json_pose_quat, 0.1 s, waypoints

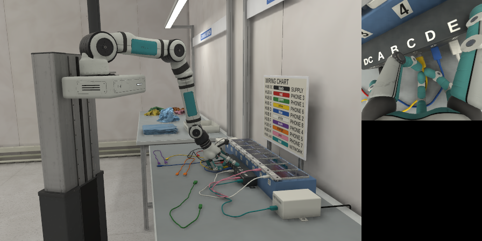R 473 462 865, 50 27 -82, -64 -53 -56, 9, tips 0 -12 132, 113 -37 129, 8 10 133, -8 10 133, -112 -36 130. Base. Camera 694 -1077 1366, -27 95 -16, 96 27 -3
{"arm": {"position": [0.473, 0.462, 0.865], "rotation": [0.243, -0.856, 0.422, -0.173], "gripper": 0.009, "thumb": [0.000, -0.012, 0.132], "index": [0.113, -0.037, 0.129], "middle": [0.008, 0.010, 0.133], "ring": [-0.008, 0.010, 0.133], "little": [-0.112, -0.036, 0.130]}, "base": [0.000, 0.000, 0.000]}

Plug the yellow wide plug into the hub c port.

{"arm": {"position": [0.474, 0.462, 0.864], "rotation": [0.242, -0.857, 0.422, -0.172], "gripper": 0.000, "thumb": [0.000, -0.013, 0.133], "middle": [0.002, 0.007, 0.129], "ring": [-0.001, 0.011, 0.131], "little": [-0.112, -0.037, 0.129]}}
